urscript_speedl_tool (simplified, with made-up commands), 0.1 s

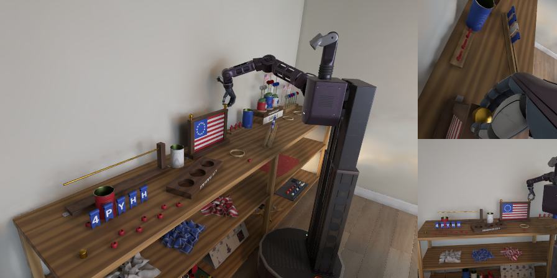R 126 433 1726, -37 91 -20, 79 42 44, 23, tips 13 21 105, 18 56 105, 4 57 105, -10 51 102, -23 53 92. Base. Camera 701, 1 37 93, 100 -3 0

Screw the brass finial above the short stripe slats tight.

speedl(in_tool([0.004, -0.010, 0.005, 0.01, -0.75, -1.63]), a=5)
rq_move(168)
set_thumb([0.003, -0.024, 0.001])
set_index([-0.001, 0.023, 0.002])
set_middle([0.000, 0.021, 0.001])
set_ring([0.000, 0.032, 0.000])
set_little([0.001, 0.033, 0.000])
set_base([0.000, 0.000, 0.00])
